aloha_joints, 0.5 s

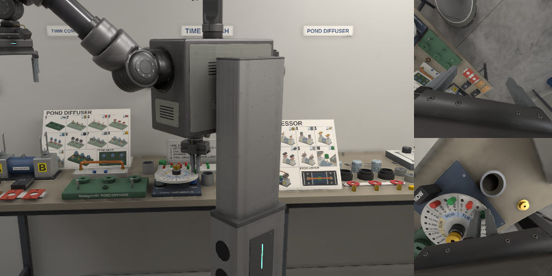R joints 85 17 -122 127 -65 -24 76, 338 -158 79, 0 -1 -100, -87 -49 0, 11. L joints -14 136 19 107 -73 42 127, 417 477 480, 0 0 -100, 0 100 0, 110. Torso joints 827. Base. Camera -899 822 587, 74 -63 -23, -64 -77 0
[-0.250, 2.377, 0.327, 1.862, -1.274, 0.727, 2.217, 1.00, 1.476, 0.299, -2.134, 2.212, -1.136, -0.417, 1.335, 0.10, 0.827, 0.000, 0.000, 0.000]

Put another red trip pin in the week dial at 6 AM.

[-0.250, 2.377, 0.327, 1.861, -1.274, 0.727, 2.217, 1.00, 1.502, 0.298, -2.123, 2.238, -1.148, -0.398, 1.362, 0.21, 0.828, 0.000, 0.000, 0.000]
